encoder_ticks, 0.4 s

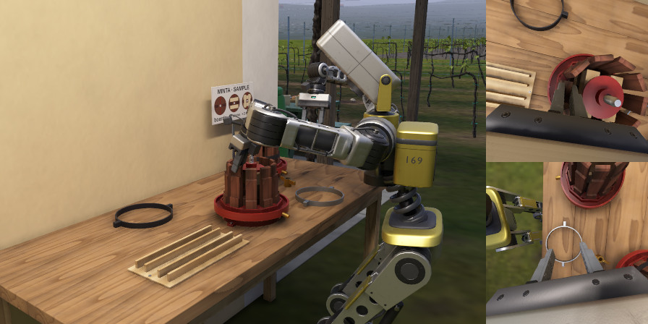R joints 138 68 -106 126 -50 87 150, 299 -195 272, 1 32 -95, 100 0 1, 48. L joints 111 44 -100 116 -94 74 -122, 462 126 188, 40 -12 -91, -27 -96 1, 11. Torso joints 350. Base. Camera -100 1476 598, 36 -90 -26, -93 -37 -1
3618,2822,842,3483,1482,3034,3753,48,3316,2547,908,3365,975,2888,660,11,350,0,0,2048

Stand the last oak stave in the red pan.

3617,2822,842,3483,1482,3034,3753,48,3307,2546,902,3370,961,2883,668,0,350,0,0,2048
